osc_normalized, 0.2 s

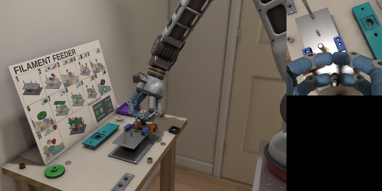R 768 30 77, 17 47 -87, 94 -34 0, 0, tips 18 -9 130, 18 4 130, -18 14 130, -18 -13 131. Base. Camera 396 762 495, 41 -83 -37, -90 -44 -1

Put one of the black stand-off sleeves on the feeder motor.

[0.000, 0.000, 0.000, 0.000, 0.000, 0.000, 0.86, 0.000, -0.057, 0.003, 0.000, 0.082, 0.008, 0.000, 0.035, 0.008, 0.000, -0.042, 0.002, 0.000, 0.000, 0.000]
